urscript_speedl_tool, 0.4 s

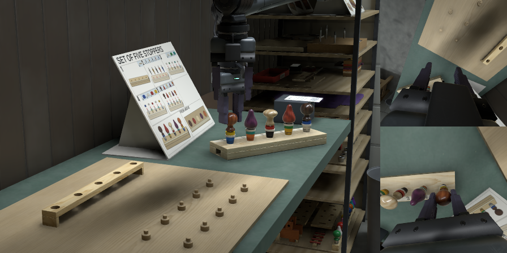R 104 338 1504, 0 100 0, -83 0 -56, 36. L 92 233 1277, 0 100 1, -100 0 7, 58. Base. Camera 439, 0 23 97, 100 1 0

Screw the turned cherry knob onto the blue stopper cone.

speedl(in_tool([0.000, 0.000, -0.005, 0.02, 0.01, 0.32]), a=5) # right
rq_move(123) # right
speedl(in_tool([0.000, 0.000, 0.000, 0.00, 0.00, 0.00]), a=5) # left
rq_move(98) # left
set_base([0.000, 0.000, 0.000])
